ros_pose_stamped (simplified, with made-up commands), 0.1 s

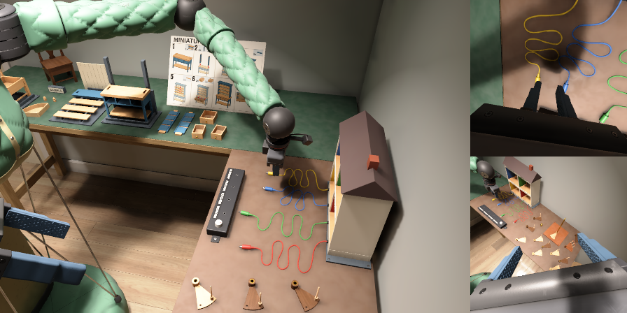R 619 -331 1249, 67 35 -65, 68 -65 34, 110. L 834 320 856, 2 23 -97, -7 -97 -23, 30. Base. Camera 873 -541 1595, -16 76 -63, 98 19 -1
right_pose: {position: {x: 0.6193, y: -0.3312, z: 1.2489}, orientation: {x: -0.808, y: -0.416, z: -0.417, w: 0.004}}
right_gripper: {position: 0.1100}
left_pose: {position: {x: 0.8339, y: 0.3195, z: 0.8564}, orientation: {x: -0.993, y: 0.035, z: -0.004, w: 0.114}}
left_gripper: {position: 0.0298}
base: {forward: 0.0000, left: 0.0000, turn_left: 0.000}

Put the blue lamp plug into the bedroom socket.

right_pose: {position: {x: 0.6191, y: -0.3313, z: 1.2490}, orientation: {x: -0.808, y: -0.416, z: -0.417, w: 0.003}}
left_pose: {position: {x: 0.8242, y: 0.3043, z: 0.8472}, orientation: {x: -0.992, y: 0.042, z: 0.099, w: 0.066}}
base: {forward: 0.0000, left: -0.0001, turn_left: 0.000}
